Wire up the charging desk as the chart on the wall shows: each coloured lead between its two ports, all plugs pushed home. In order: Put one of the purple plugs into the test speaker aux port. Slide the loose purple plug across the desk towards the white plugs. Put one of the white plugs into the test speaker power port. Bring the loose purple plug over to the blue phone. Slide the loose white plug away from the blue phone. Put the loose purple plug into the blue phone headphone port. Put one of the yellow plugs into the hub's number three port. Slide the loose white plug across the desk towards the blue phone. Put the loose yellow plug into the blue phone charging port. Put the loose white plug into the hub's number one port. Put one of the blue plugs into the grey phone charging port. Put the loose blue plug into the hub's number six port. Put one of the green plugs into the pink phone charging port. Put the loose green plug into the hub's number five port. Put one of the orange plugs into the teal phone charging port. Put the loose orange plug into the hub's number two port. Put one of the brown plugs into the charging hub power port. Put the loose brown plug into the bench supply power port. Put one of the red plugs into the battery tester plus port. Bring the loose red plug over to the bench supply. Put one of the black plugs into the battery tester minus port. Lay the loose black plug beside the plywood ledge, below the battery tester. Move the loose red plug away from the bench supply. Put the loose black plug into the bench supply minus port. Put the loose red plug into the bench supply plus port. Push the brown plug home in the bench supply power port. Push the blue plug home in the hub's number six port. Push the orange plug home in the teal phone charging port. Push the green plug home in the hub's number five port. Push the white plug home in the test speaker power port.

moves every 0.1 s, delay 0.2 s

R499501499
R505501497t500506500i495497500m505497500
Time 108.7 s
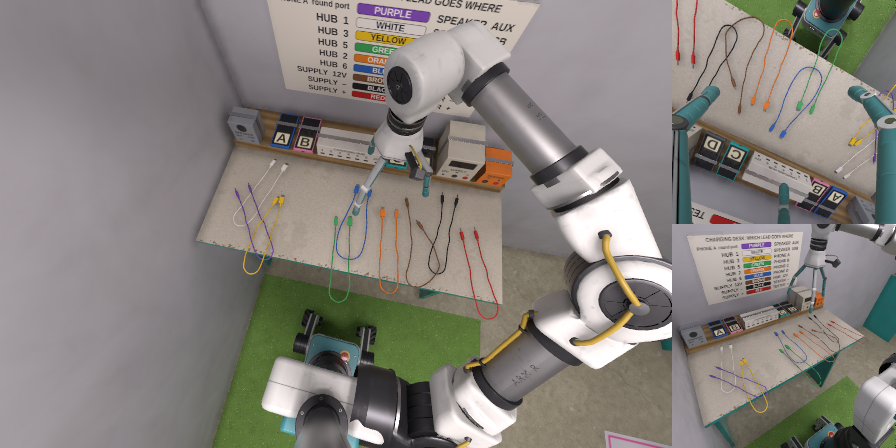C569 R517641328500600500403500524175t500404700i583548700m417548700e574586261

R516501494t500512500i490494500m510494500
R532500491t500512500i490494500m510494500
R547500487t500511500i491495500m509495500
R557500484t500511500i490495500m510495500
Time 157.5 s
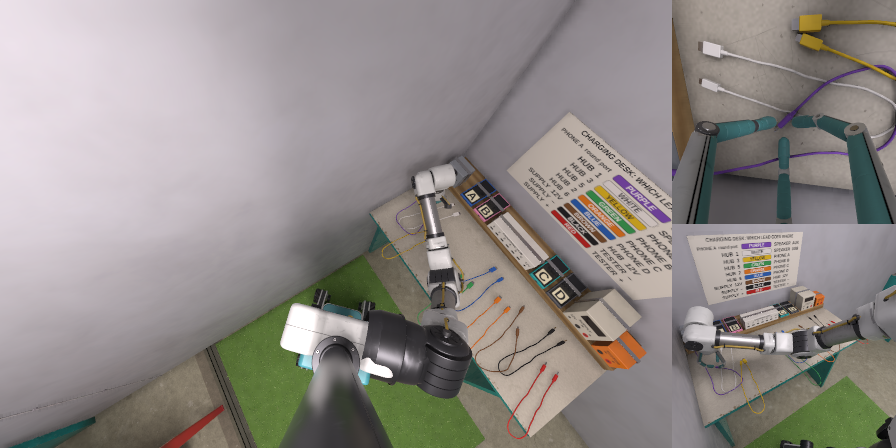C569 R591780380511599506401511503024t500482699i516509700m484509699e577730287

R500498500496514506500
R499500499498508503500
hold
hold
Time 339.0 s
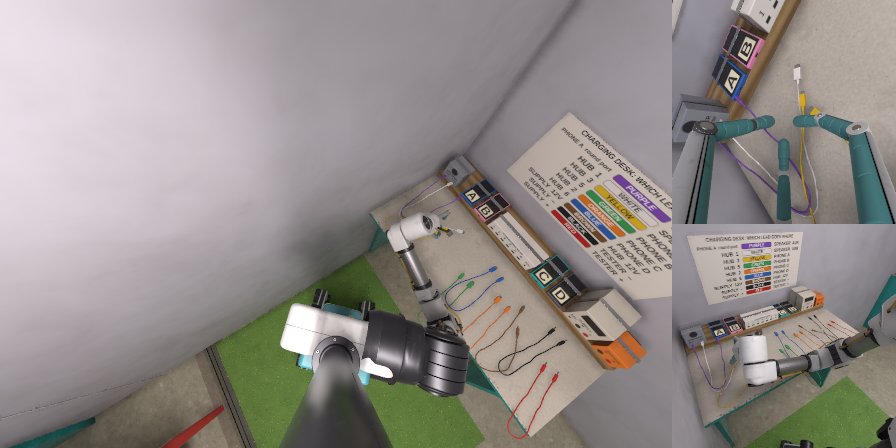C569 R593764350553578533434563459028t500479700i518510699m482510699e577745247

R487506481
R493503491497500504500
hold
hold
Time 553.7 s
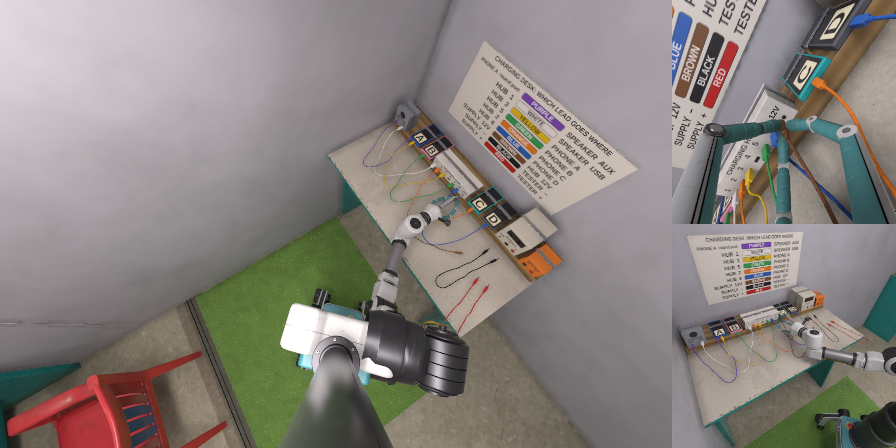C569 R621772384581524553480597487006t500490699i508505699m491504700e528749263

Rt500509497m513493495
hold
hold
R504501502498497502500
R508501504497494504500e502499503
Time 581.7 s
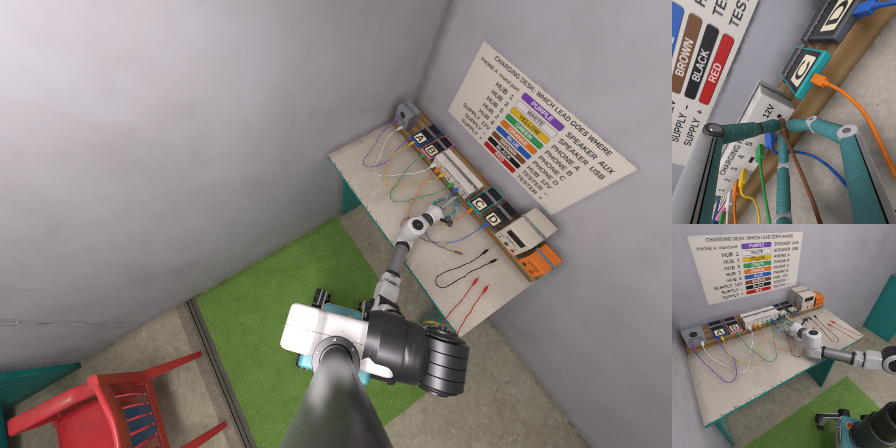C569 R623774386577524559481597485006t500490699i508505699m492504699e529749263

Ri486489493m516491493
hold
hold
R500499500500500499500t500515494i481487491m520489491
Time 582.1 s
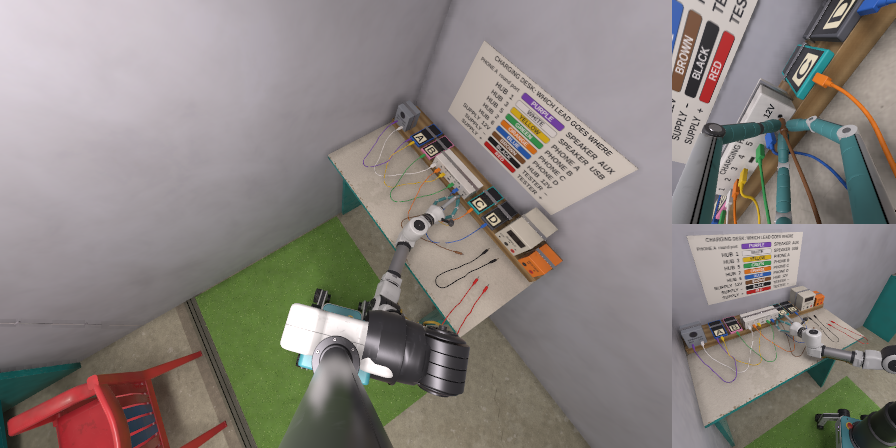C569 R624774386577524560481597485006t500489699i508504699m493504699e529749263

Rt500516494
R501499500i480487490
R501500501
R502500501i480486490m520488490
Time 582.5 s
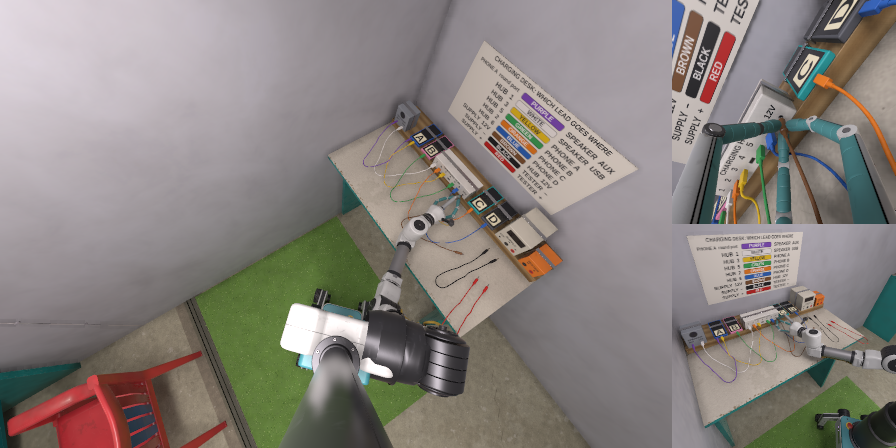C569 R624774387577524560482597485005t500490698i508504699m493504699e530749263

R502501501
R502500502
R503500502
hold
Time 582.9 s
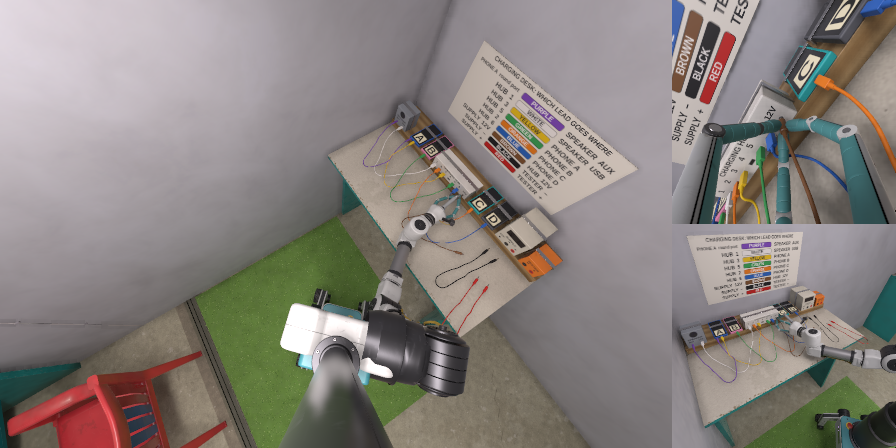C569 R625774387577524560482597485005t500490698i508504699m493504699e531749263

hold
hold
R503500501t500517493i479485490m522487490
R504500502t500518493i478485489m523486489
R505500503
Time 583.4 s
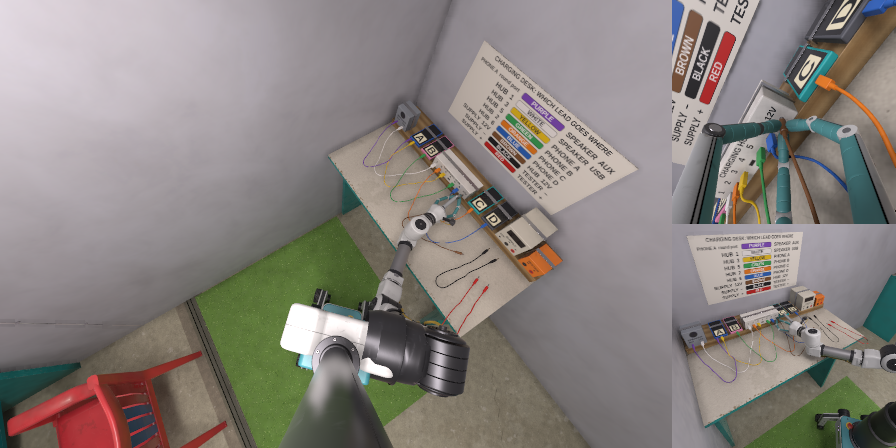C569 R626774387577524560482597485005t500490698i508505699m493504699e531749264

R506500503t500518493i477484489
hold
hold
hold
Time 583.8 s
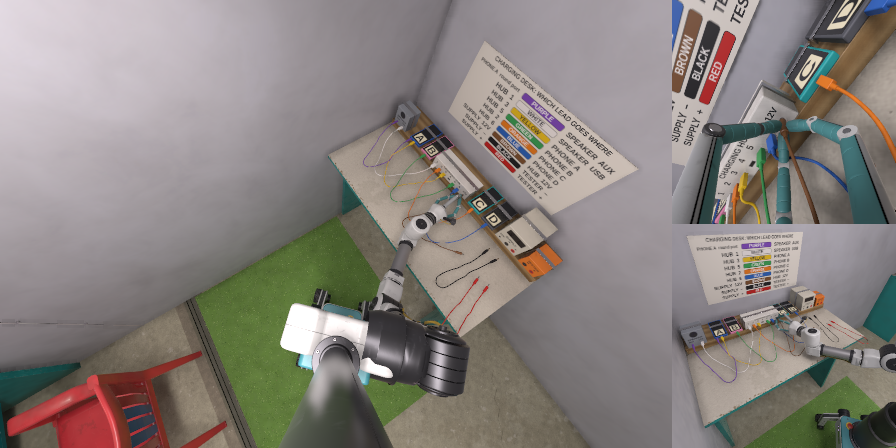C569 R627774388577524560482597485005t500491698i507505698m493504699e533749264

R502500500t500509497i489491495m512493495
R499500498t500499500i500500501m500500501
Ri501500500m499500500
Rt500498500i501500500m499500500
R495501498500503499500m500500499
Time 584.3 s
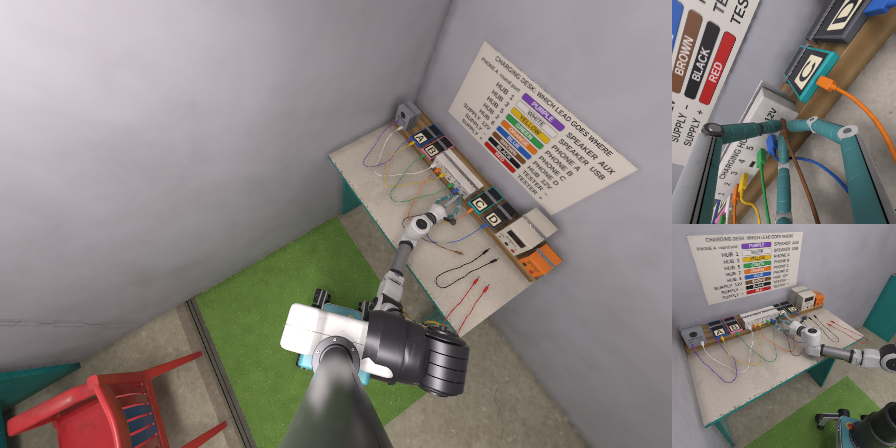C569 R626774387577524560482597485008t500489698i509506699m491505700e532749264

R491501497501506498500
R488502496502508497500
R488501496502508497500
R491501496
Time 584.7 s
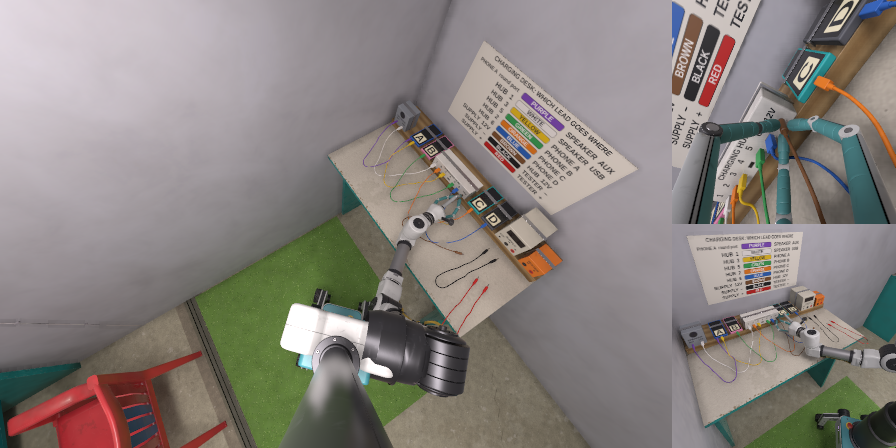C569 R624774387580522556482598487010t500488698i509506699m490505699e531749264

R494500498501503499500
Ri502501500m498501500
Rt500499501m497502500
Rt500498501i503501500
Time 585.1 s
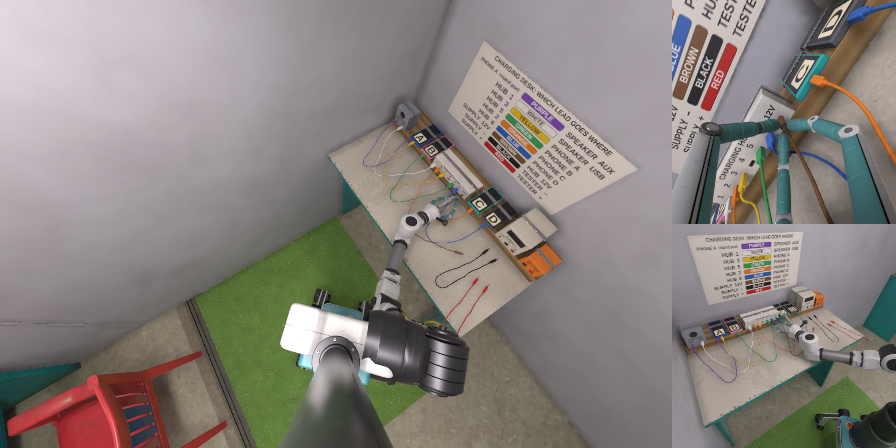C569 R622774386583520552484598489010t500488698i509506699m490505699e531748264

hold
Rt500503501i497498501m503499501
R500500500i497498501
Rt500504500i496498500m504498500
Rt500506500i495497500m505497500
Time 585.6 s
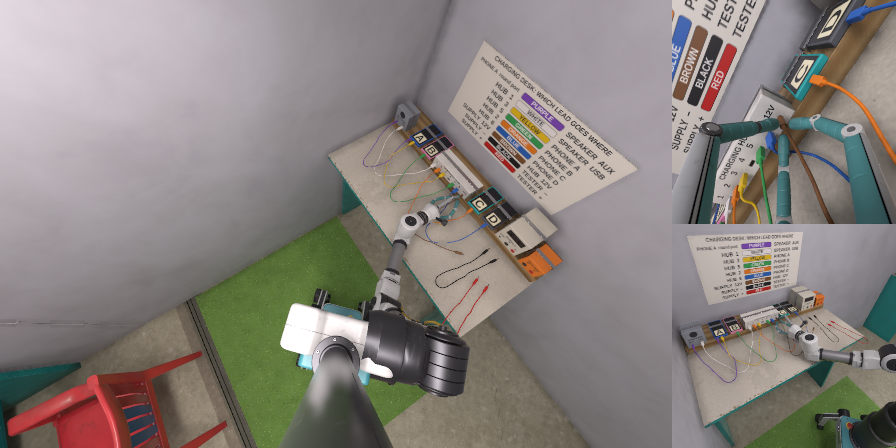C569 R622774386583520552484598489011t500488700i510506700m489506699e531748265

Ri495497500
Rt500501500i500499500m504497500
Rt500505498i494496497m505497498
Rt500509497i489493495m510494496
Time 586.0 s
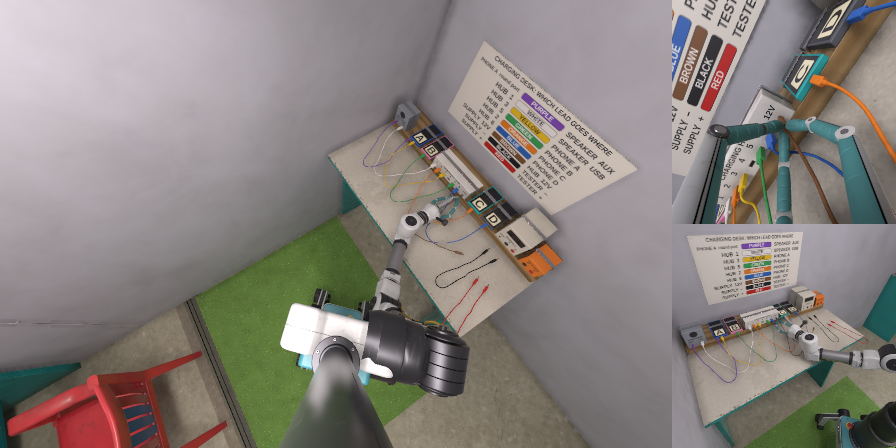C569 R623774386583520552484598489003t500493700i507505701m493504700e531748265

Rt500509497
Rt500508497i489493496m510494496
Rt500509497i487492495m511493495
R501501500t500509496i486491494m513492494
R503501502t500510496i485491493m514491493
R504500503t500511496i484490493m515491493
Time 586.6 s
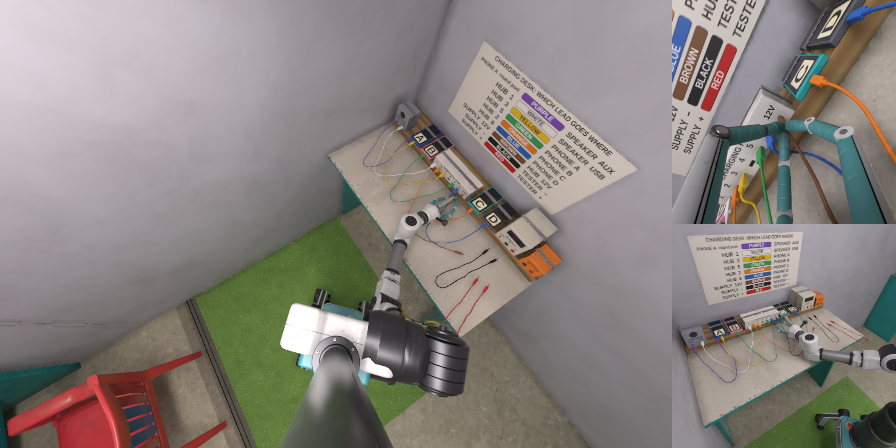C569 R623774386583520552484598489000t500496699i506504700m495504699e531748265

R506500503t500512495i482489492m517490492
Rt500513495i481488491m518489491
Rt500514494i480487490m519488490
Rt500515494i478486489m521487489
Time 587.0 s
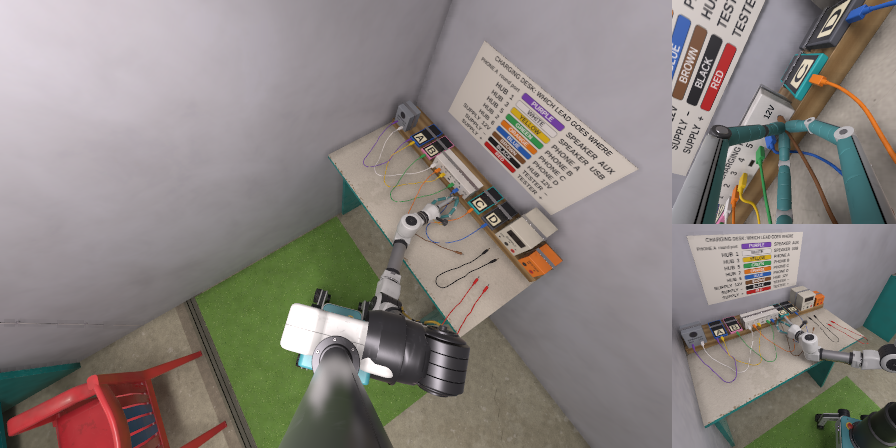C569 R624774386583520552483598489000t500496698i506504699m495504699e532748265

hold
R505499503
hold
R506499503
R507499503
R508499504
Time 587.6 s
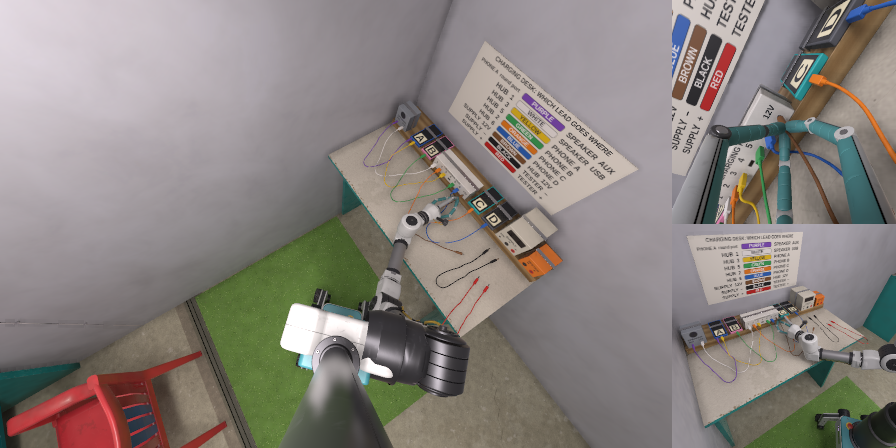C569 R624774386583520552483598489000t500497698i506505699m495504699e533748266

R509499504
hold
R509498504
hold
hold
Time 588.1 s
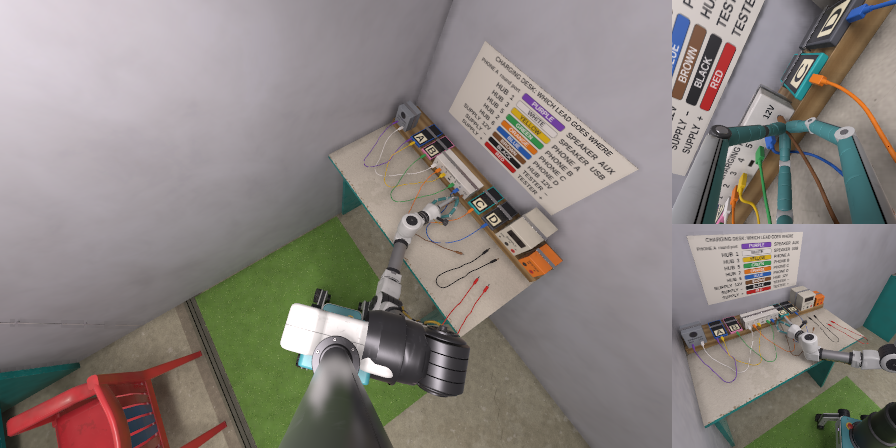C569 R625774386583520552483598489000t500497698i506505699m495505699e534748266

R510499504
R511499505
R512498505
R513498505
hold
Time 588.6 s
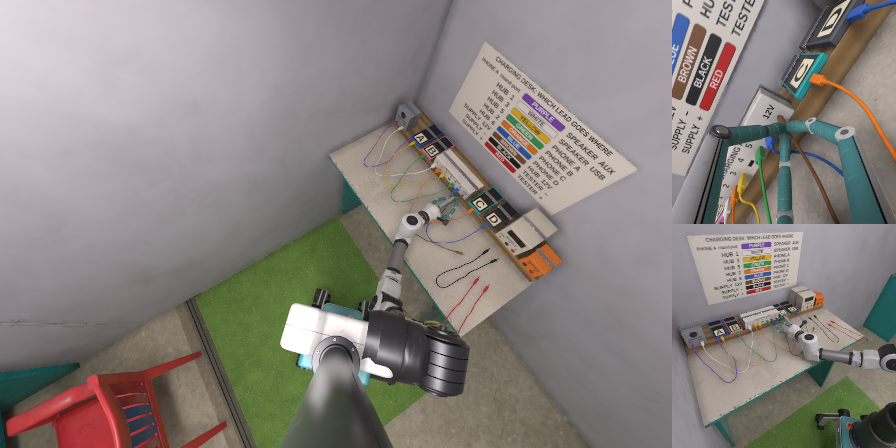C569 R625774387583520552483598489000t500497698i506505699m495505699e534748266

hold
R513498505
hold
R514498505
hold
R515498505
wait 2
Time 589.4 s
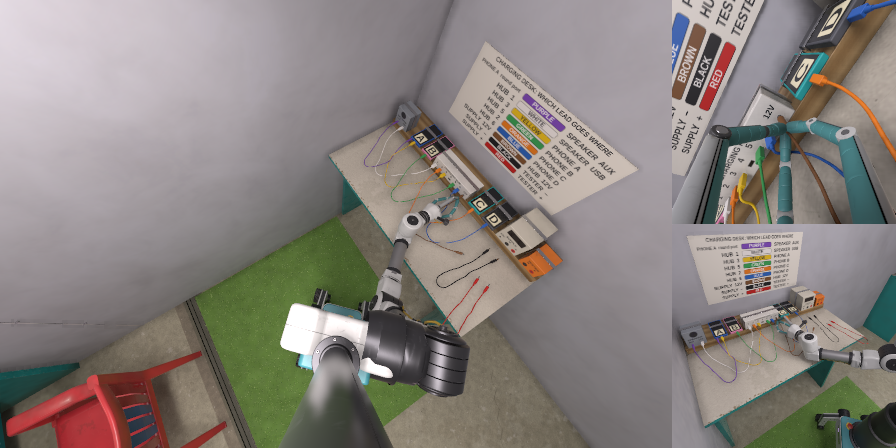C569 R626774387583521552483598488000t500498697i506506699m495505699e535748266

hold
R515498506
R516498506
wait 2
R514498504
R512497503
R510496502
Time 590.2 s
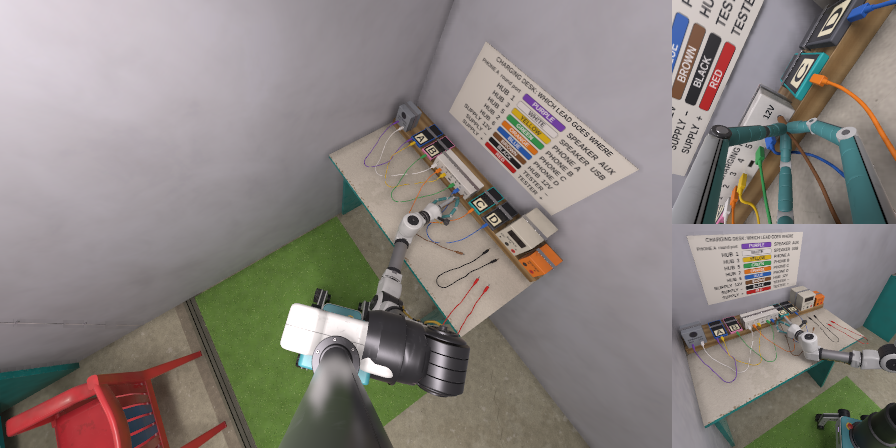C569 R626774387583521552483598488000t500498697i506506699m495506699e535748267

R508496501
R508496501
hold
hold
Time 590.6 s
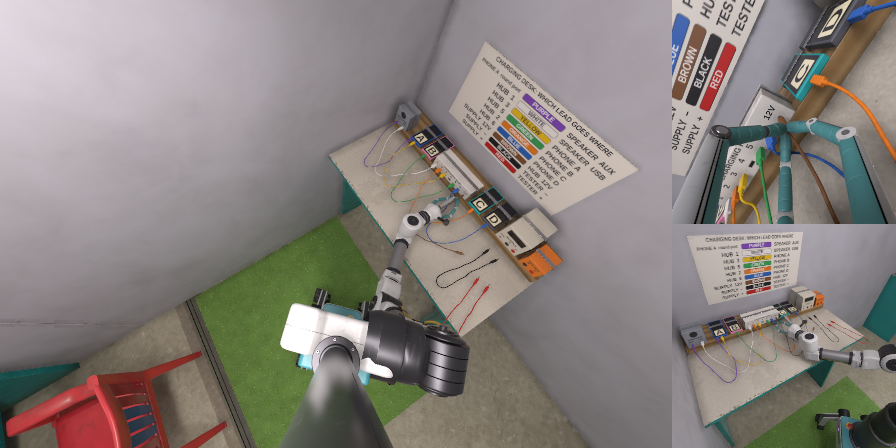C569 R625774386583521552483598488000t500498697i506506699m495506699e534748265

hold
hold
R508498502
R509497503
R509497504
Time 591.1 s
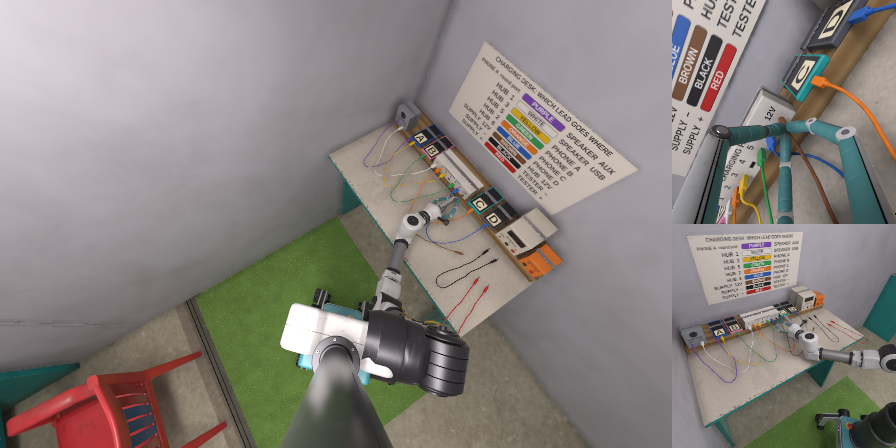C569 R625773386583520552483598489000t500498697i506506699m495505699e533748265

R508497504
hold
hold
hold
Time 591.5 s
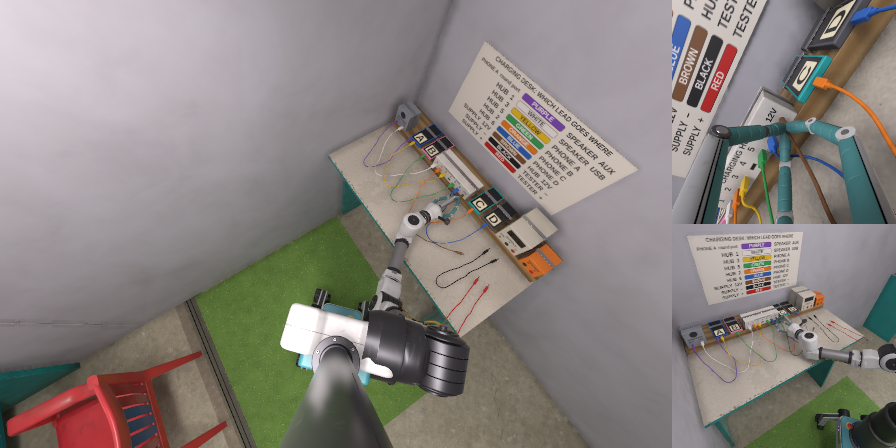C569 R625773387583520552483598489000t500498698i505505699m495505699e533748266

R503498500t500511496i481487492m518488492
R500498498t500501499i492493496m507494496
R498498497t500490501i505500500m495501500
R496498496t500486502i509503501m491504501
R489498493i511505501m490505501
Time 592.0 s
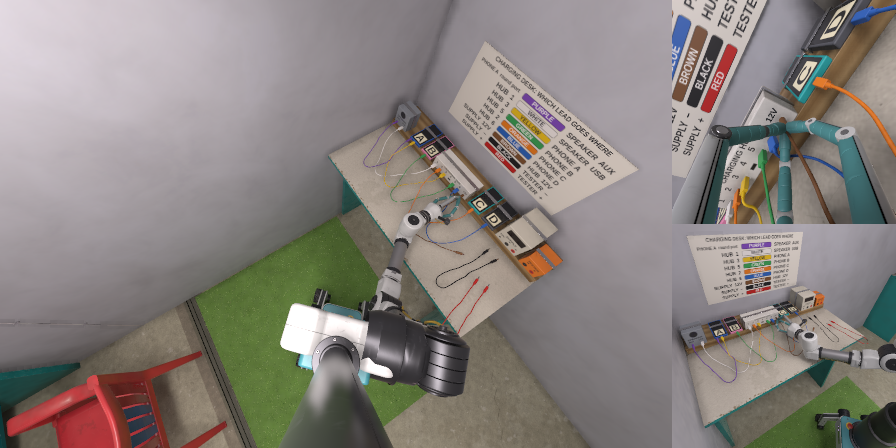C569 R625773386583520552483598489000t500496698i505505699m494505699e532748265

R482498490499500501500i506504501
R478491488496500506500i502501500m498501500e469496497
R480483488493501512500m501499500e458490507
R483475490491501516500e456484518
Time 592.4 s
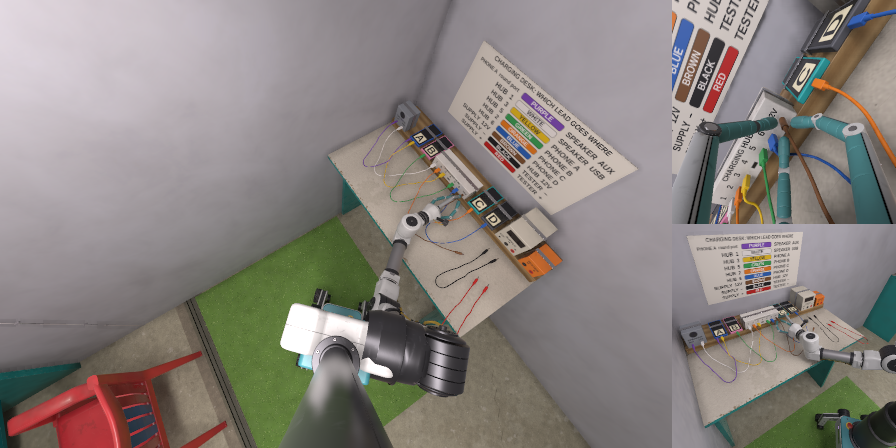C569 R621772384583521552482598488022t500483700i515509700m484509700e526748263

R486474491490501517500t500499500e463482524
R486480487493506515500e476486519
R486490480496513512500e487491513
R487498473498519510500e494495508
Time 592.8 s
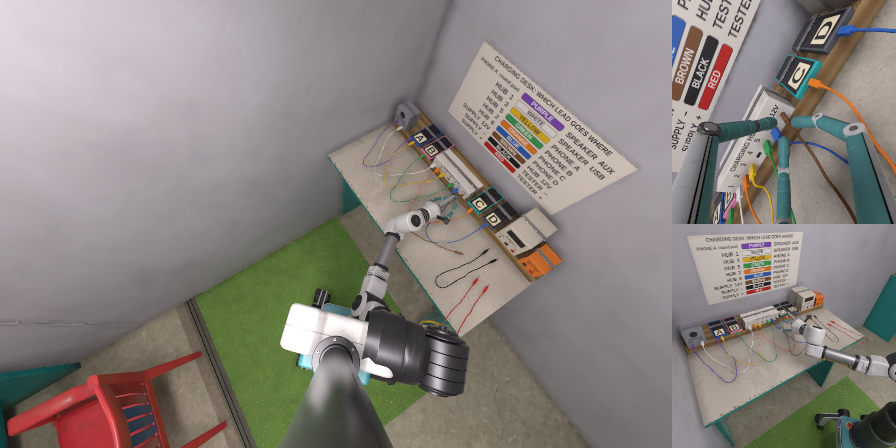C569 R616766380578540548466592480021t500483700i515509700m485508700e514744268

R489499470498521508500e498497507
R489499470499522508500e501497508
R489499469499522508500e502497509
R490499469499522508500e504497511
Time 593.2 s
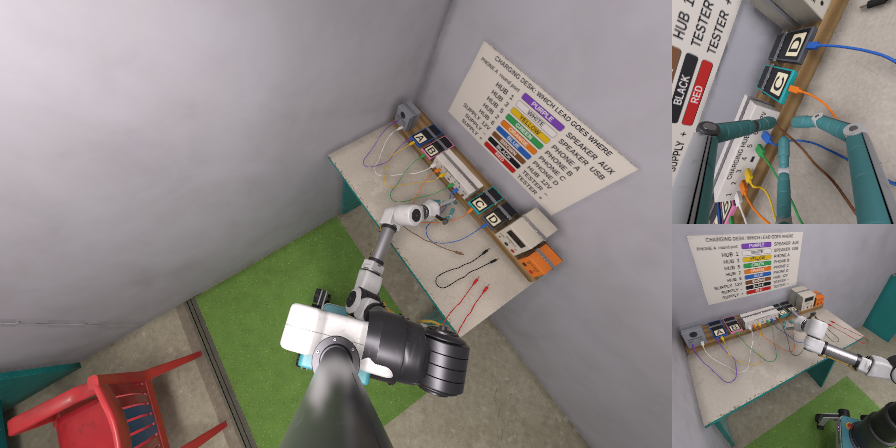C569 R612765370580550532452586485022t500482700i515509700m485508700e512743269

R490500469499522508500e505497512
R490500469499522508500e507497512
R490500469499522508500e509497513
R490499470499522508500e510497513
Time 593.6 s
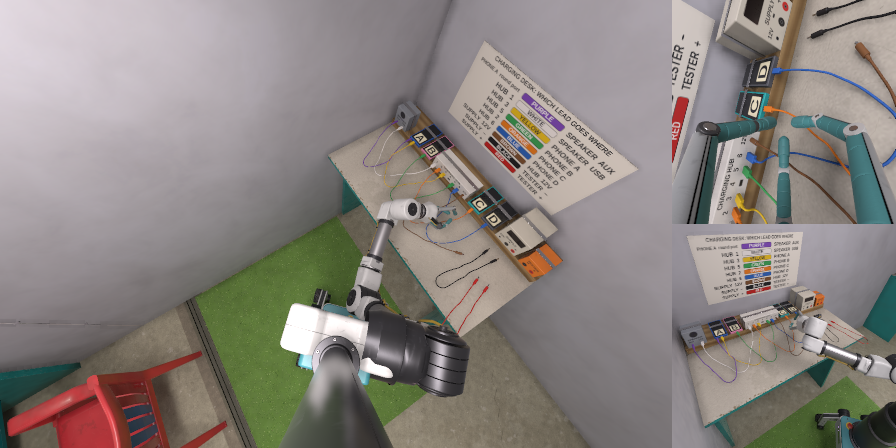C569 R609765359581558511442581498022t500482700i515509700m485508700e513742272

R490500470499522508500e511497514
R491500469499522508500e512497513
R491500469499522508500e514498513
R492500471499520508500e516498511
